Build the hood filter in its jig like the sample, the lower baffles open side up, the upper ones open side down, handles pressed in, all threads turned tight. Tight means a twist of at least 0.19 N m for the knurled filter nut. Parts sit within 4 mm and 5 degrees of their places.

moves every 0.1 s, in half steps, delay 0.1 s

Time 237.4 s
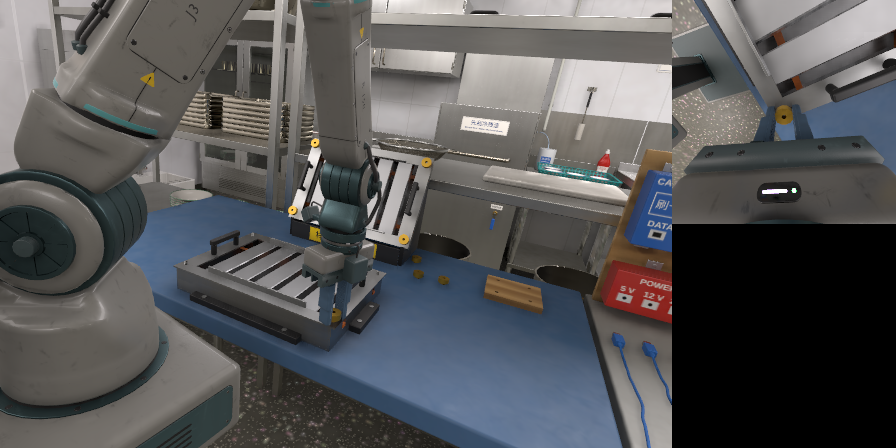C519 R508589382499600500579501561023e485454346

R498502499501604503500
R498502499499604502500
R498502499499604502500
R498502499501604503500
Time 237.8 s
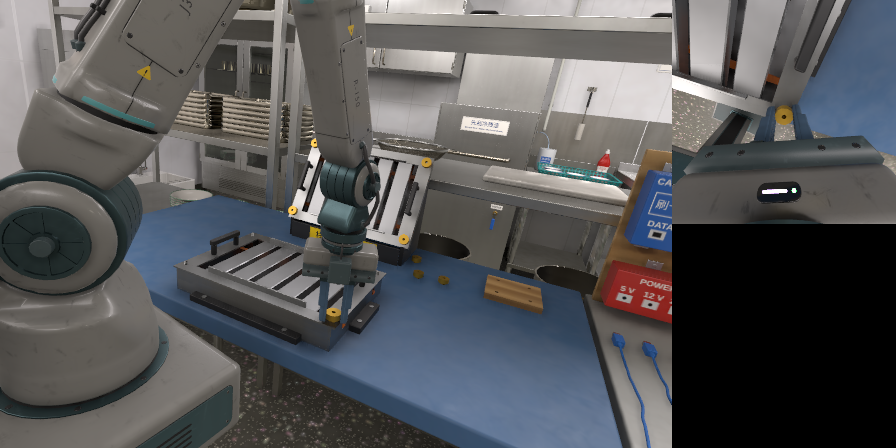C519 R508589382499600500599501487023e481453351

R498502499501604503500
R497502498501604503500
R497502498501604503500e491500515
R497502498501604503500
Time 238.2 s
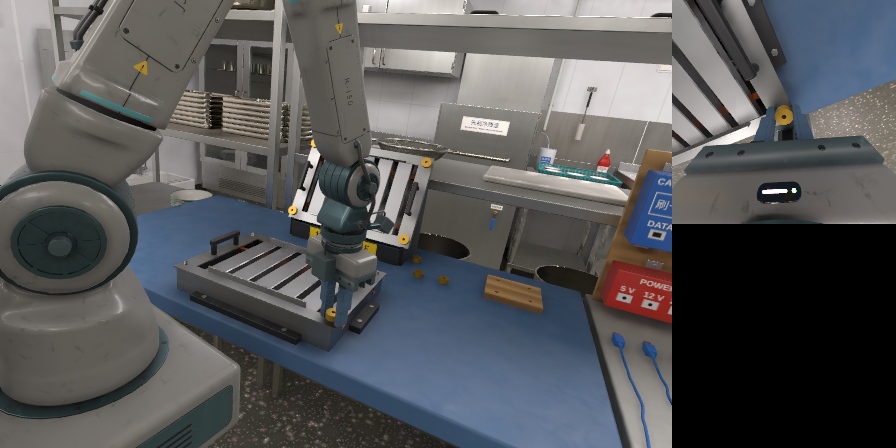C519 R508589382500600501561501421023e477452357

R497502498501604503500
R497502501501602503500
R497502501501602503500
R497502501502604501500
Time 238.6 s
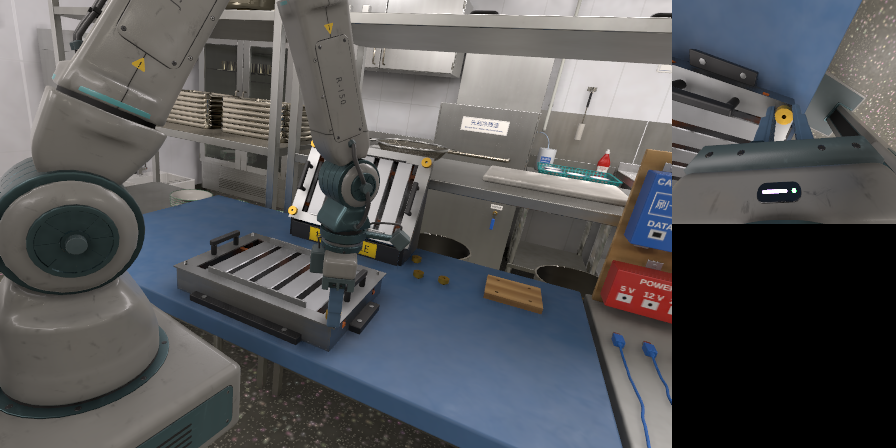C519 R508590382500600500487500401023e474452361

R497502501502604501500
R497502501502604501500
R497502501502604501500
R497502501502604501500
